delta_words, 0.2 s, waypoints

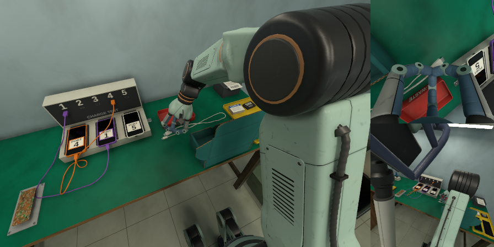R -56 486 395, -36 91 -19, -80 -20 57, 1, tips 0 -8 133, 5 4 132, -9 6 132. Base. Camera 558, 0 74 67, 100 0 0

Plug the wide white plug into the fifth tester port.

R left 18 up 31 away 6 tipaway 1 cw 13 tipright 3 close 1t500498500i497497501m500501500 B500500500
